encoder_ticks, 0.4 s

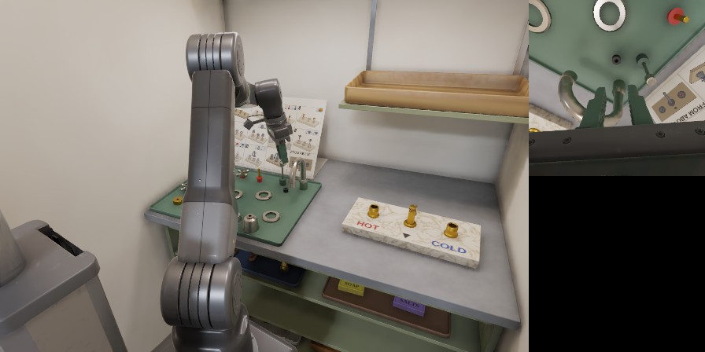R joints -29 45 63 -9 70 72, 640 211 141, 11 -11 -99, 64 76 -1, 27. Torso joints 438. Camera -201 -345 609, 70 53 -47, 58 -81 -6
1717,2555,2767,1942,2841,2870,27,438

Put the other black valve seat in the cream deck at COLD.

1671,2588,2906,1720,2660,3074,27,438
